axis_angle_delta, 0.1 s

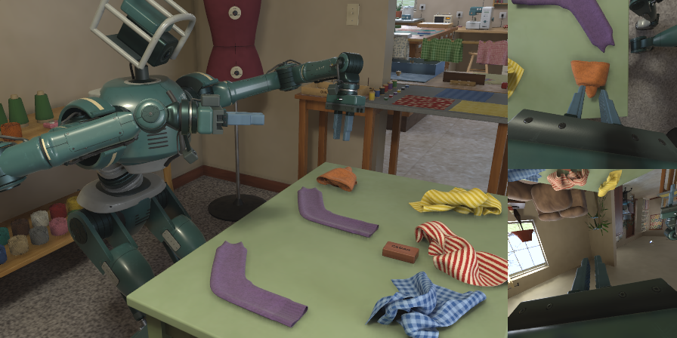R 521 -174 1111, 75 66 -8, -66 74 -10, 10. L 499 317 944, 2 -21 -98, -95 30 -8, 26. Base. Camera 1035 -973 1362, -51 78 -35, 84 54 -2

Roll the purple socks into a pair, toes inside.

right position: 0.0 0.0 0.0
left position: 0.0 0.0 0.0
base: 0.0 -3.1 0.0
